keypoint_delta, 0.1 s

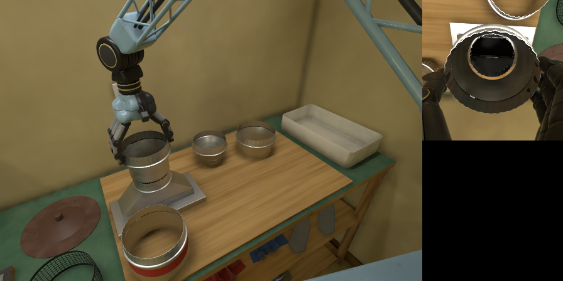R -225 421 603, 0 100 0, -87 0 -49, 141, tips 0 -83 176, 30 76 178, 0 81 178, -30 76 178. Camera 709, -2 57 82, 100 4 0

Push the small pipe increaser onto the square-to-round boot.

R500505499487500493513500507t500529505i500483502m500482503r500486502
